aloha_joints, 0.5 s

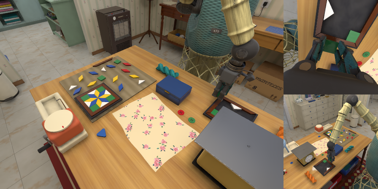R joints 134 -2 38 116 -48 -35 7, 572 93 80, 0 0 -100, 91 -41 0, 38. Torso joints 604. Base. Camera 1185 -66 577, -64 -29 -71, -40 92 -1
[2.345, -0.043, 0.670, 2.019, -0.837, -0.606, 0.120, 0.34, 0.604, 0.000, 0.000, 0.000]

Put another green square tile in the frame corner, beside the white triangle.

[2.290, -0.135, 0.683, 1.952, -0.835, -0.576, 0.158, 0.29, 0.604, 0.000, 0.000, 0.000]
